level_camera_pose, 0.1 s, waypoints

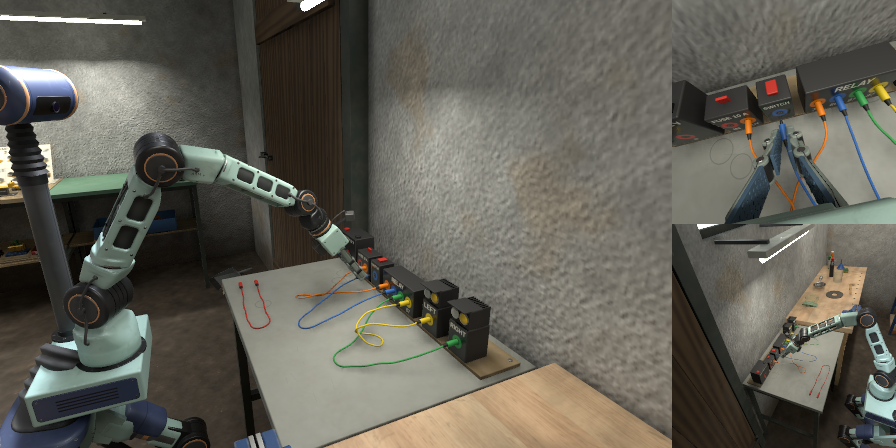R 53 490 1069, 54 81 23, 40 0 -92, 11. Base. Camera 559, -1 30 95, 100 3 0
R513623517554581523540500408011 B500500500

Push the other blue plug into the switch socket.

R520623520554581524540500408006
